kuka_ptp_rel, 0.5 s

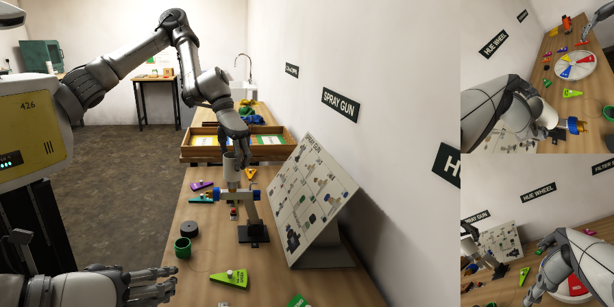R joints 37 52 -41 98 -87 28 -150, 615 -61 200, -8 84 -53, 97 18 13, 104, tips 9 -10 133, 25 112 135, 6 113 135, -11 113 131. L joints 128 82 -142 126 69 -24 52, 601 307 272, -1 1 -100, -91 41 1, 60, tips 12 -13 134, 26 -89 135, 7 -89 135, -11 -43 71. Torso joints 706. Base. Camera 938 -295 596, -45 80 -40, 87 49 -1

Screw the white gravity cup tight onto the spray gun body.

R: PTP_REL {A1 -0.11, A2 -0.06, A3 0.01, A4 -0.07, A5 0.08, A6 -0.03, A7 -0.21}
L: PTP_REL {A1 -12.82, A2 -7.18, A3 20.78, A4 4.75, A5 -4.62, A6 -46.39, A7 61.95}
L: GRIP(60.5)
SET_torso({t1 0.9})
